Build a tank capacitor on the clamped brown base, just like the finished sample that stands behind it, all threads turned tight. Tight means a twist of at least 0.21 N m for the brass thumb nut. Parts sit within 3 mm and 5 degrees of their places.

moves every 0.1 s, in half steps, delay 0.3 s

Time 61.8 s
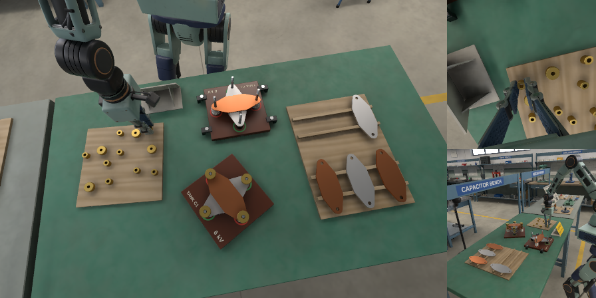C571 R439638316500600499510499401016e450500370

R556434500
R588466500
R605490503
R611498503
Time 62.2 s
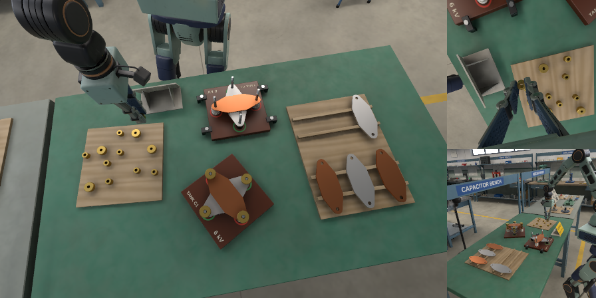C571 R443616317500600499510499401016e455489385

R611502503
R611500501
R610500502500500500500
R608500503
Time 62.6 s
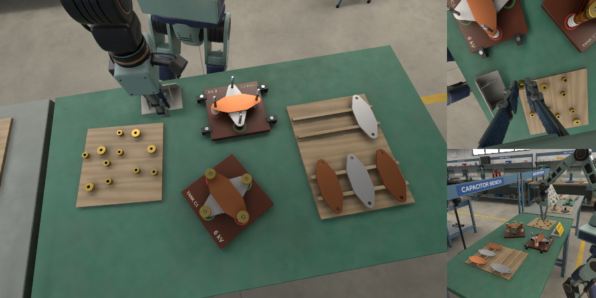C571 R463613317500600499510499401016e461489386

R610500502
R607502501
R595506503e544514492
R577512502
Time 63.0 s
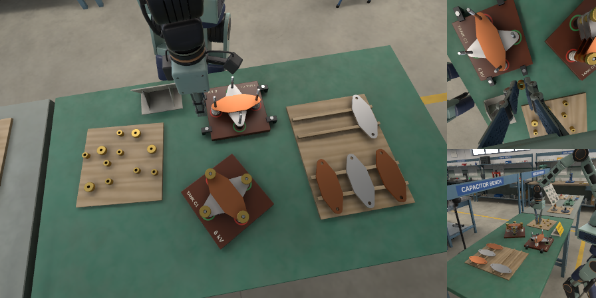C571 R490613318500600500510500401016e471491385

R547518502
R518520501
R504512499
hold
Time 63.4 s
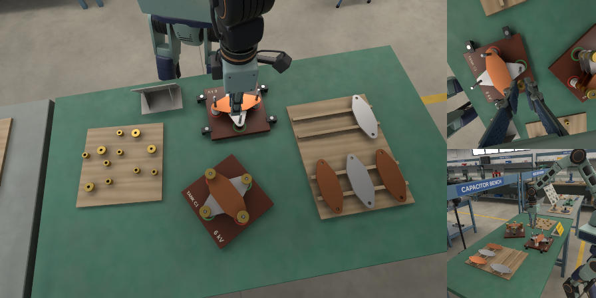C571 R510615319500600500510500401016e479494382

hold
hold
R500508500
R500516500
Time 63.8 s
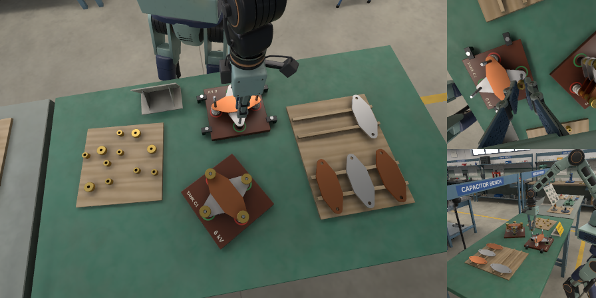C571 R511617318500600500510500401016e480494382

R501520502
R500520500
R500528500
R500538500
R500546500
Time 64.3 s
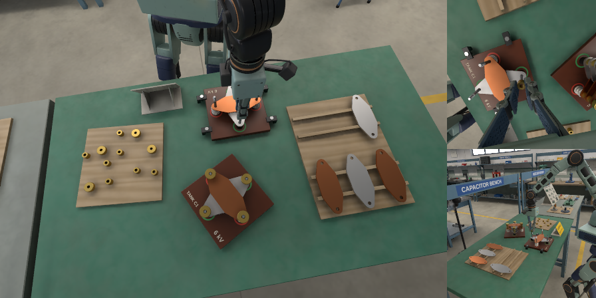C571 R511620319500600500510500401016e480495380

R500544500
R500534500
R500520500
hold
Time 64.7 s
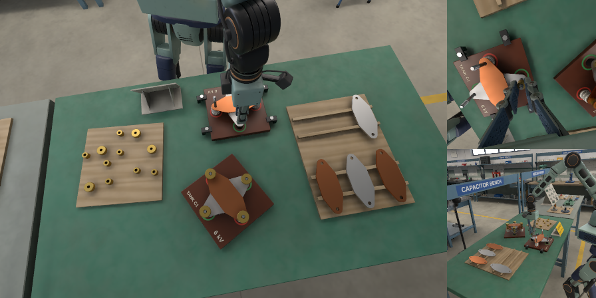C571 R511628318500600500510500401016e482499376

hold
R500502500500500500511
hold
hold
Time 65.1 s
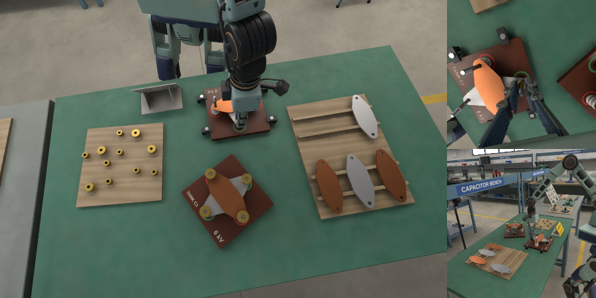C571 R511633318500600500510499401016e483501374

hold
hold
hold
R500484500
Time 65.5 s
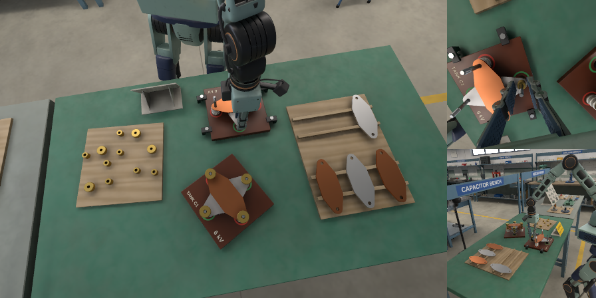C571 R511633318500600500510500401027e483501374

R500464500
R500434500
R495416496500500500503
R462428484500502500500
R427452467
